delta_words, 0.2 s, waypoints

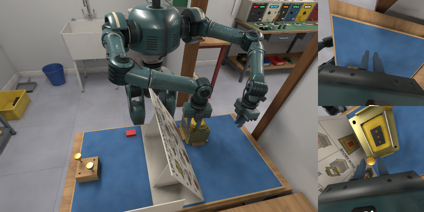R 176 559 504, 0 100 -1, 100 0 2, 31. L 414 589 553, 0 100 0, 20 0 -98, 13. Base. Camera 693, 3 66 75, 100 -4 0

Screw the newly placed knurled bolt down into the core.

R right 0 ccw 30
